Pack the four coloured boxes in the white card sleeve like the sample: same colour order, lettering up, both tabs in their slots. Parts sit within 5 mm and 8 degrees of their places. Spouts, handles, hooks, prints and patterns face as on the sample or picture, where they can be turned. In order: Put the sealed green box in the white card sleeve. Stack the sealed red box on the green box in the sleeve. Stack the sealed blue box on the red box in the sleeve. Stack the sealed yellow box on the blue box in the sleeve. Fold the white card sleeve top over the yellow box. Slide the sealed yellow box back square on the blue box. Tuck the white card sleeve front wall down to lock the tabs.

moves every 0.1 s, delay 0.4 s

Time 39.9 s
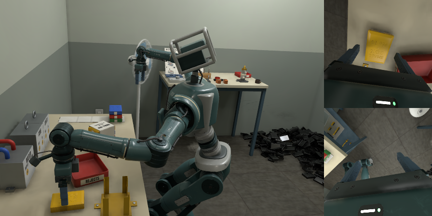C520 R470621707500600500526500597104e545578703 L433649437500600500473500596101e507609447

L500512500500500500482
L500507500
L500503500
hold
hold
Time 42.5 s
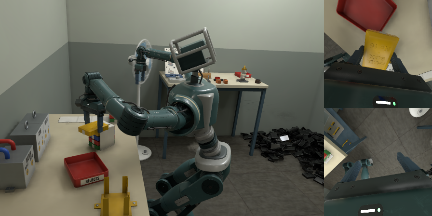C520 R470621707500600500526500597104e545578703 L437624517500600499418500557074e483587461

L504502563500487500500
L504503562501487500500e484484552
L504504562501486500500
L504505563501486500500
L504505563501487500500
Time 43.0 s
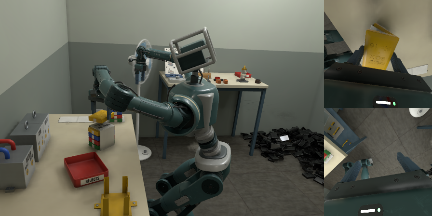C520 R470621707500600500526500597104e545578703 L438624551500600499407500536074e468575483

L504505562500487500500
L504506562500486501500
L504508562501487501500
L504510562501488500500
L503511558501489500500e516506561
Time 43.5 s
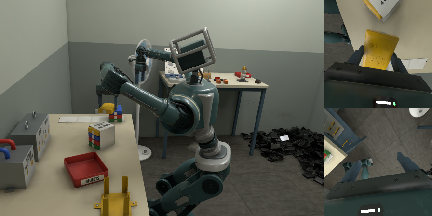C520 R470621707500600500526500597104e545578703 L439626585500600499401500512074e460569513

L502511551500491501500e522504556
L501507538501493501500e518506541
L500505523501496501500e511507524
L498502510
L499501504
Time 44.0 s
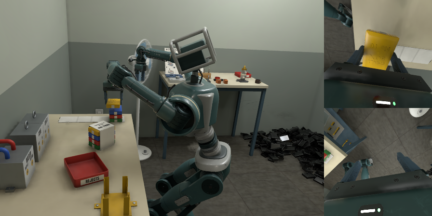C520 R470621707500600500526500597104e545578703 L441631617501600499401501488074e463572546

L499500501
hold
hold
L500506500500499500500
L500513501e500502502
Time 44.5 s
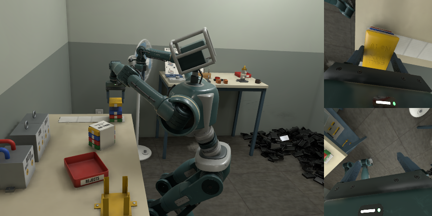C520 R470621707500600500526500597104e545578703 L441633629500600500402500482074e468575559

L500515501e501501502
L500511500e500501501
L500507500e500501500
L500504500500500500513
hold
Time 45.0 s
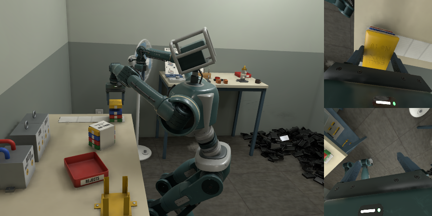C520 R470621707500600500526500597104e545578703 L441637629500600500402500481074e468576559

hold
hold
hold
hold
hold
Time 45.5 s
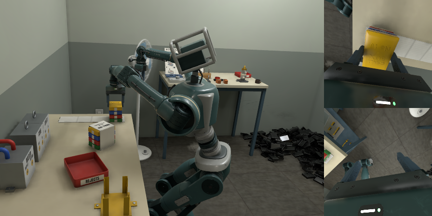C520 R470621707500600500526500597104e545578703 L441639629499600500402499481074e468576560

hold
L500493500
L500485500
L500473500
L500467501
L499471501
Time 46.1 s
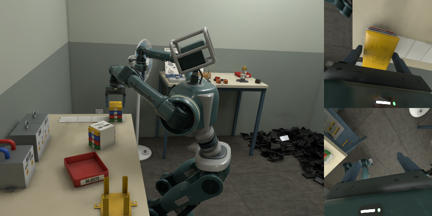C520 R470621707500600500526500597104e545578703 L441639629500600500402500481087e468576560

L500481500
L500490500
hold
hold
hold
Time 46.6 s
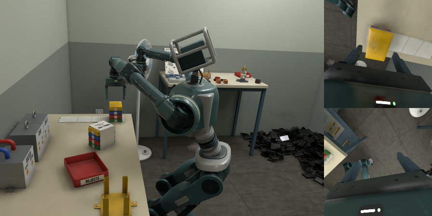C520 R470621707500600500526500597104e545578703 L441627629500600500402500481087e470572560

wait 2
B501497506
B502491516
B504484528
B505478539
B506473548
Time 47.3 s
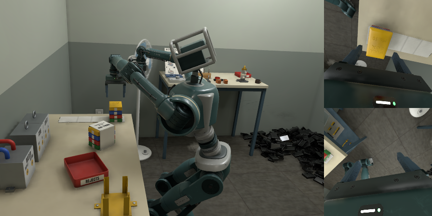C520 R470621707500600500526500597104e545578703 L441624629500600500402500481087e471571561

B508470554
B509467559
B509466562
B509466562
B509467559
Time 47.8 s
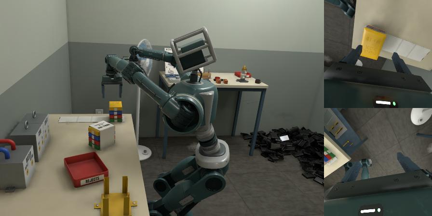C520 R455621706500600500515500599104e530578710 L435624625500600500405500470087e473571561

B508469555
B507473549
B506478541
B504484531
B502490519
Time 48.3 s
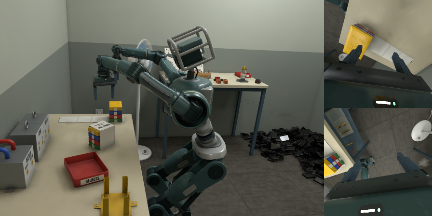C520 R427621699500600500492500600104e499578720 L426624616500600500414500449087e477571561

hold
hold
hold
hold
hold
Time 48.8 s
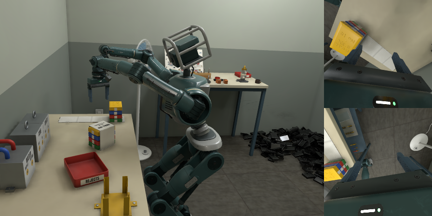C520 R411621691500600500479500598104e479578722 L421624609500600500422500438087e480571562

R498502493 L502500500498506500460
R496504483 L504500500496513499460
R492507468 L506500500494521498460
R488509456500501500500 L508500499492527498460
R485512447 L508500499491530498460
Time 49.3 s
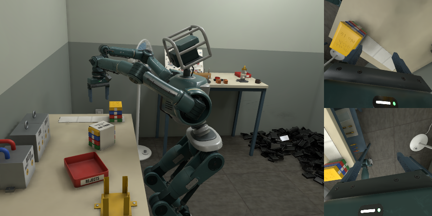C520 R411621691500600500479500598104e480578722 L421624609500600500422500438087e480571562

R485513443500501500500 L508499500491530499460
R485513442e474493463 L508500500492530499460
R485513443500501500500e475495460 L507500500492530500464
R484516444e475500458 L506500499491530501500
R484521445500501500500e477505458 L506500500491530502500
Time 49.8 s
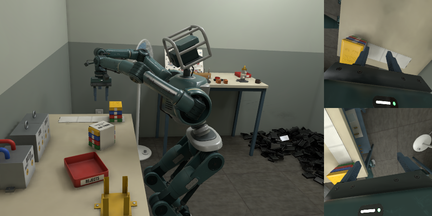C520 R407625672500600500479500598104e471575712 L424624608500599487404497473045e480571565

R485526447 L506500501492529503500
R487530450499501501500 L506500501493529504500
R488533457 L506501502493530505500
R490532466500501501500 L505501502494530506500
R494527479 L505501503494529506500
